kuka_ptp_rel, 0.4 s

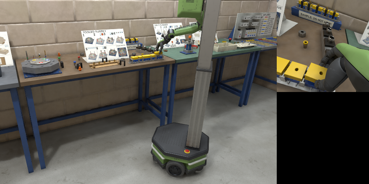R joints -31 36 110 -49 83, 334 -360 936, 19 21 -96, 64 -77 -4, 34, tips 16 19 124, 23 68 126, 6 69 125, -10 44 55. Torso joints 928. Base. Camera -106 1765 1472, 26 -87 -41, -95 -30 3

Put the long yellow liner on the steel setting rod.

PTP_REL {A1 -1.17, A2 0.67, A3 -2.20, A4 7.07, A5 -2.14}
GRIP(19.7)
